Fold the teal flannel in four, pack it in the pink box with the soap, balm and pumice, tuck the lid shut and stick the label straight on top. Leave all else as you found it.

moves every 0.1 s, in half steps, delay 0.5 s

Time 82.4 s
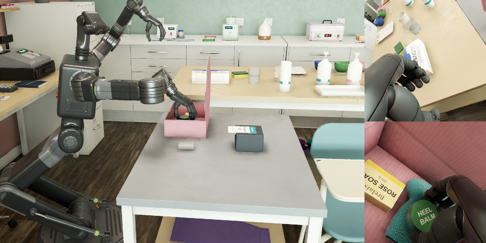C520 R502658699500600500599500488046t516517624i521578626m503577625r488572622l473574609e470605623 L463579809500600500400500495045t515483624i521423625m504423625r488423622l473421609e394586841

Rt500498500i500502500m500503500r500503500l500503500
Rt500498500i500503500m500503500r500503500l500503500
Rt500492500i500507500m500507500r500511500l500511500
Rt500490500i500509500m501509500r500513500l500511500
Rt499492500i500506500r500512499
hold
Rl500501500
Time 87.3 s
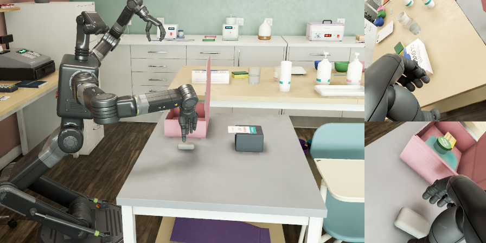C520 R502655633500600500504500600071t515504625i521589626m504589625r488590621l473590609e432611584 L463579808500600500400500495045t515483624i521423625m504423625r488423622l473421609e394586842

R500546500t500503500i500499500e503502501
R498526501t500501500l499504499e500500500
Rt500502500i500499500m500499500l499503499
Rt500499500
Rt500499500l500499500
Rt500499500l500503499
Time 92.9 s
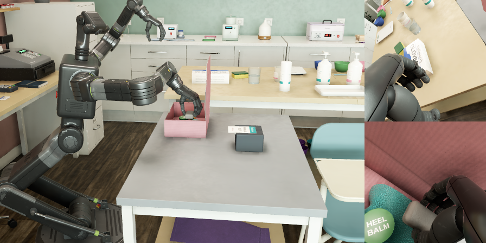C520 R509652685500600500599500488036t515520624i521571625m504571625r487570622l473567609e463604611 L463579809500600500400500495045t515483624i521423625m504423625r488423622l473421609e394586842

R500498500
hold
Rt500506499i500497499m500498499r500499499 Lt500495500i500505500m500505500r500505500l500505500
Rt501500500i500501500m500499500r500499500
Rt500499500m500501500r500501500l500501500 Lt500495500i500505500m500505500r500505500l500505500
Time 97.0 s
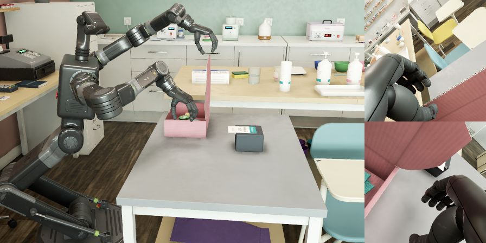C520 R501640646500600500599500487056t515511624i521582625m504582625r487583622l473585609e433606584 L530580707524597497404525513030t515475624i521431625m504430625r488430622l473428609e442569764

hold
L497522503
L497546503
L499560503
L499548503
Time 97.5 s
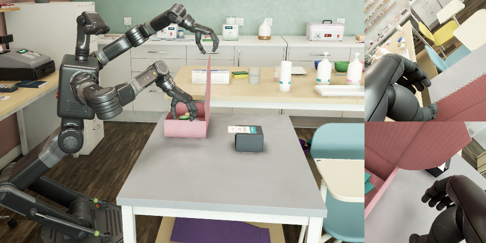C520 R501639646500600500599500487056t515511624i521582625m504582625r487583622l473585609e433606584 L531579707525597497404525512030t515475624i521431625m504430625r488430622l473428609e442569764

L496530501
hold
hold
L496498501
hold
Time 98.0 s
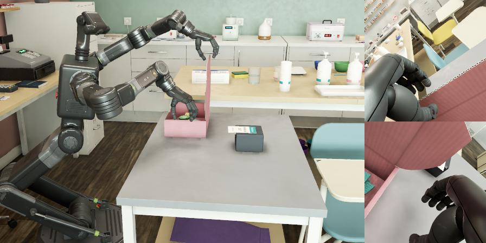C520 R501640646500600500599500487056t515511624i521582625m504582625r487583622l473585609e433606584 L531589707525597497404525512030t515475624i521431625m504430625r488430622l473428609e445573769

hold
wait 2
L497496503
hold
hold
Lt500496500i500504500m500505500r500505500l500505500
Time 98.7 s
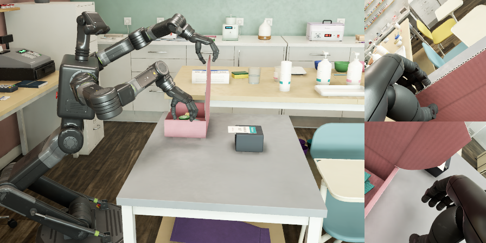C520 R501639646500600500599500487056t515511624i521582625m504582625r487583622l473585609e433606584 L531591708525597497404525512030t515475624i521431625m504430625r488430622l473428609e445573770

L496498501
Lm500505500r500505500l500505500
Lt500497500i500504500m500505500r500505500l500505500
Lm500505500r500505500l500505500
Lt500497501i500504501m500505500r500505500l500505500
Lt500497500i500504500m500505500r500505500l500505500
Lt500496500i500505500m500505500r500505500l500505500
Lt500495500i500506500m500505500r500506500l500505500
Li500505500m500505500r500506500l500505500
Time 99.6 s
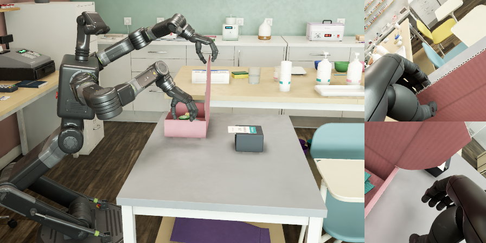C520 R501639646500600500599500487056t515511624i521582625m504582625r487583622l473585609e433606584 L531591708525597497404525512018t515471624i521436625m504438625r488437622l472435609e445573770

Lt500495500i500506500m500505500l500505500
Lt500495500i500505500
L491498504499498492500t500493498i500503499m500501499r500502499
L478502504497498477500t502482493i499508496m501504497r500503498l501502499e490488545
L466506507496500467500t503472486i499512493m501507495r501505498l502503499
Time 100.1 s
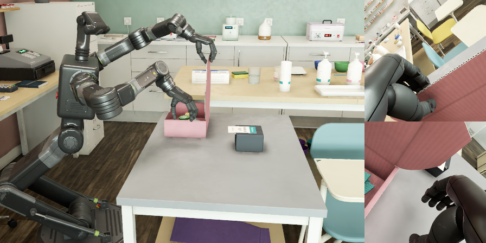C520 R501639646500600500599500487056t515511624i521582625m504582625r487583622l473585609e433606584 L531591708525597497404525512005t515465624i521443626m504446626r487446622l472443609e445573770

L460508507495500461500t504470485i499513493
L462512508495500461500i499514494m500509496r501505498
L465516505495498461500t503472487
L470522506493498462500
L472528505493498462500i503515493l502504498e499516530
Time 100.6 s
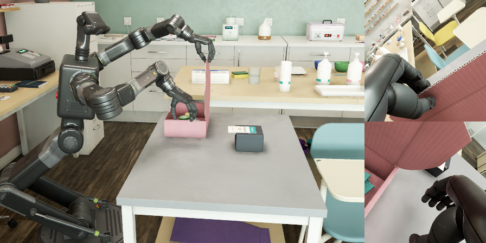C520 R501640646500600500599500487056t515511624i521582625m504582625r487583622l473585609e433606584 L530591708531595497406531512000t515463625i521449625m504448625r487448622l472446610e444573774

L476534505493500462500
R501498502 L479540506493498462500
L485548506494498464500t504471486l502503499
L491552506492498464500
Re500498500 L495556504492498464500e525556497
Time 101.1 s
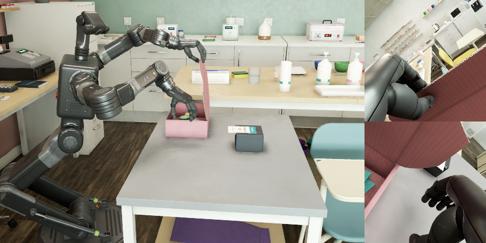C520 R501639646500600500599500487056t515511624i521582625m504582625r487583622l473585609e433605584 L521592709562578493422562511000t515461624i517449625m503449625r487448622l471445610e441573789

L498552505492498464500e524554490
L497548503494498464500e523554489
L500544504494498464500i503514494m502509496r501503499e524558484
L501544504493498462500e523558478
L505546502493500462500
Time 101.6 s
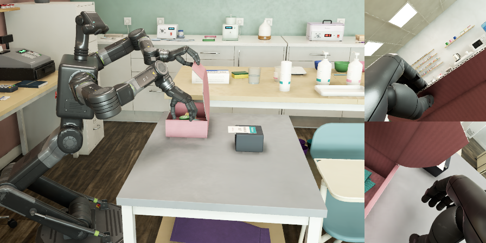C520 R501639646500600500599500487056t515511624i521582625m504582625r487583622l473585609e433605584 L516598709584554489447584508000t514460623i517448625m503448626r487448622l473447609e444582793

L504540500496500469500
L504528499
hold
hold
R507470497512502497500t500504500i500497500m500497500r500497500l500497500 L502498499502500521500t501477490i498511495m499508496r500502499
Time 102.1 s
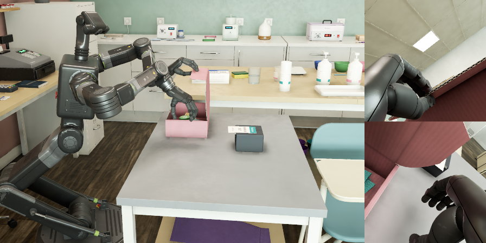C520 R501639646500600500599500487056t515511624i521582625m504582625r487583622l473585609e433605584 L516605710596524488476597503000t516461624i522449625m505448626r488448622l473448609e449594789

R517444495526504494500t500509500i500492500m500491500r500491500l500492500 L502484499503500535500t500492498i499504499m500503499r500501500
R522424491536506492500t500512500i500488500m500488500r500488500l500489500 L502470499505500545500t500501500i500499500m501500500r500499500l500499500e482448520
R519426493536506492500t500501500i500499500m500499500r500494500l500494500 L500468500507500545500m501499500r500499500l500498500e479438517
R519424493536506492500t501505499i500497499m500499499r500495500l500494500 L503462501506500543500t500501499i500498499m500498500r500498500l500497500
R521426494536506492500t500501500i500497500m500497500l500498500 L500460500505500541500t500502500i500498500m500497500r500497500l500497500
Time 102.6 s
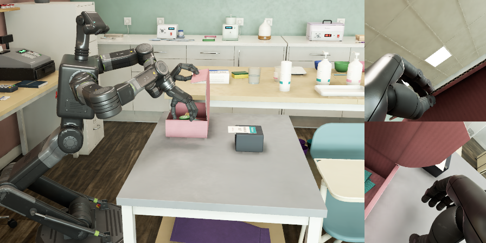C520 R501639646500600500599500487056t515511624i521582625m504582625r487583622l473585609e432605584 L516608710599512488488599502000t516461624i522448625m505447626r488448622l473448609e450597788

R523430493538506493500t500504500r500497500l500497500 L482456503502500532500t500505500i500494500m500493500r500493500l500493500
R525436492536508494500t500503500i500497500m500496500 L462458508501500523500t500510500i500487500m500491500r500487500l500490500e475454514
R529442491536508492500t500504500m500499500 L453466523497502519500t499509500i500485499m499489499l500491501e472462526
R536448492536508492500t500501500m500499500 L458476536493504520500i499491499r500492500l499491501
R548470492536506492500t500502500i500499500m500499500 L477498556486506525500i499498500l499494500
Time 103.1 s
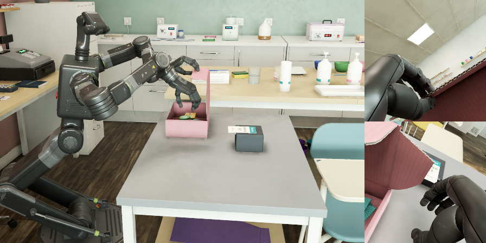C520 R506623645506596528598499482037t515521624i521573625m504574625r487571622l473573609e428605582 L516602710589545489456589506003t516463624i522445625m505445626r488446622l473445609e445584792

R557484492534506493500t500506498i500496499m500497499 L496512571482506531500i499502501
R543496494524504495500t500502500i501500500m500499500 L508522579478508532500e462526582
R518498497t500498500i500501500 L508522579477508533500e459524575
Rt500497501 L506522579477508533500e453518570
L507520577477508535500e454520563
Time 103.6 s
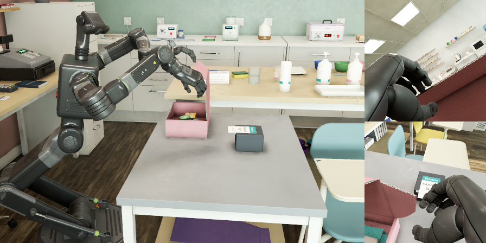C520 R514608644514583555597500476029t515525624i521569625m504569625r487569622l473571609e427605582 L508595714578561487439579505028t515474624i522430624m505432625r488432622l472432610e438577801

L512522573479508534500e462520550
L521520569478508532500e466514539
L528516564478508532500e474510527
L534514560478508532500e488508513
L543510549477508533500
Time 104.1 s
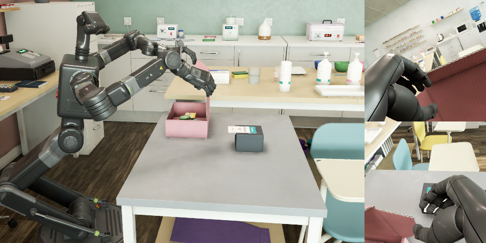C520 R522607643517574565597500474027t515526624i521568625m504568625r487569622l473571609e427606582 L509601731558576470420560497028t515474624i521432625m505431625r488431622l472430609e428583819

L553506541477506533500
L565506532477506535500
L572502525478508532500
L577500521478508532500
L573500521480508530500
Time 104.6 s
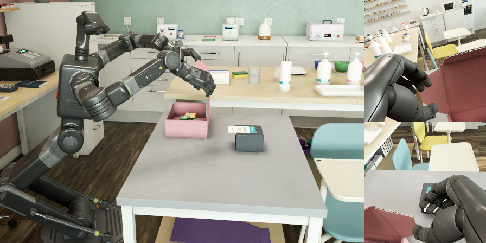C520 R522607643517574565597500474028t515526624i521568625m504568625r487569622l473571609e427606582 L515606746533582453406535495028t515474624i521432625m505431625r488431622l472430609e423586826

L546498514485506521500
L518498508
hold
hold
hold
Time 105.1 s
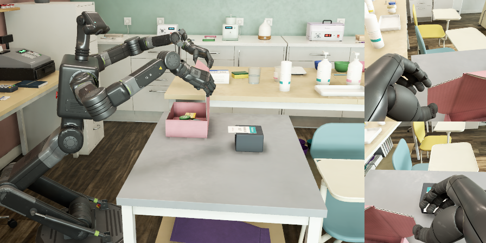C520 R522607643517574565597500474028t515526624i521568625m504568625r487569622l473571609e427606582 L531607752507577437400506497028t515474624i521432625m505431625r488431622l472430609e436593814

hold
hold
R498498505 L498500501
hold
hold
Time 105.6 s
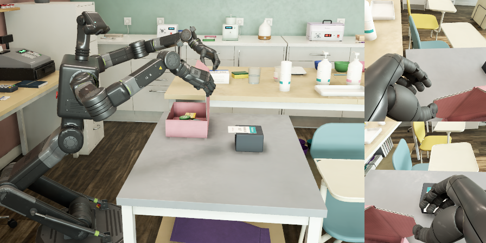C520 R521607643517574565597500474028t515526624i521568625m504568625r487569622l473571609e427606582 L535607753500574433400500499028t515474624i521432625m505431625r488431622l472430609e439594811

hold
R503512514 L496512491500498500500
R508526527500498500500 L492526480500496500500
R511538539 L491536471
R511536539 L493534471500496500500e497506503
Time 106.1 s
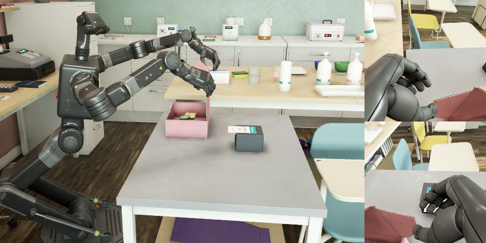C520 R522607643517574565597500474028t515526624i521568625m504568625r487569622l473571609e427606582 L535607753501574433400500499028t515474624i521432625m505431625r488431622l472430609e439594811

R507534534 L495532472e501504497
R505528528499498498500 L496528474e506504493
R501516519 L495518483
R499506509 L497508493
hold
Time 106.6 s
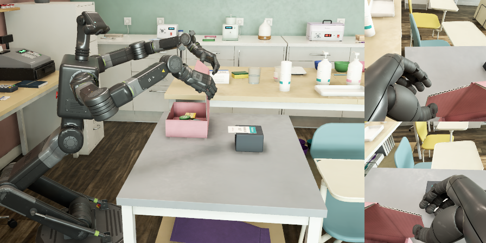C520 R524614649516574565597500475028t515526624i521568625m504568625r487569622l473571609e430606583 L534613748502574433400500497028t515474624i521432625m505431625r488431622l472430609e439595812

hold
hold
hold
hold
R498496501 L496498501
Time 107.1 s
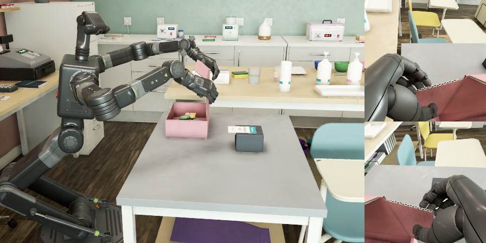C520 R525618653516574565597500476028t515526624i521568625m504568625r487569622l473571609e431606583 L534618744502574433400500496028t515474624i521432625m505431625r488431622l472430609e439596811

hold
hold
R496496501 L497496503
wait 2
Rt500505500i500497500m500495500r500494500l500495500 Lt500495500i500505500m499504500r500506500l500505500
hold
Rt500505500i500497501m500495500r500494500l500495500 Li500506500m500504500r500506499l501505500
Rt500504500i500497501m500495500r500494500l500495500 Lt500497500i500506500m500504500r500506499l501505500
Rt500504500i500496500m500495500r500494500l500495500 Lt500497500i500506500m500504500r500505500l500505500
Rt500504500i500493500m500495500r500494500l500495500 Lt500497500i500506499m500504500r500504500l500504500
Rt500504500i500494500m500495500r500494500l500495500 Lt500496500i500506499m500504500r500505500l500505500
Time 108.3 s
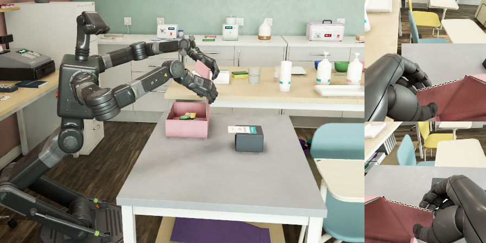C520 R525618652516574565597500476021t515529624i521566625m504564625r487564622l473567609e431606583 L534618744502574433400500496021t515471624i521435626m504434625r488435622l472433609e439596811

Rt500504500i500494500m500495500r500494500l500494500 Lt500496500i500505500m500504500r500505500l500505500
Rt500504500i500493500m500495500r500500499l500494500 Lt500496500m500504500r500505500l500505500
Rt499500500i500493500m500495500l500495500 Lt500496500i500504500m500504500r500500499l500505500
Rt500506498i500497498m500498499r501498499l500495500 Lt500501500m500505500r500499500
Rt502517494i499493496m501496497r501498499 Li500502500m500505500
